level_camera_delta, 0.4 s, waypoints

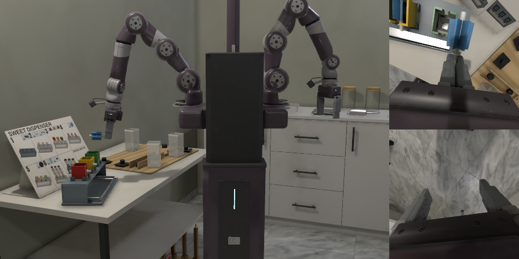R 573 293 1871, 0 100 0, -37 0 93, 94. L -380 380 1873, -20 98 3, -5 -4 100, 7. Base. Camera 592, 0 19 98, 100 1 0

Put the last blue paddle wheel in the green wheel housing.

R500500499500500500500 L484530464496507498493 B500500500
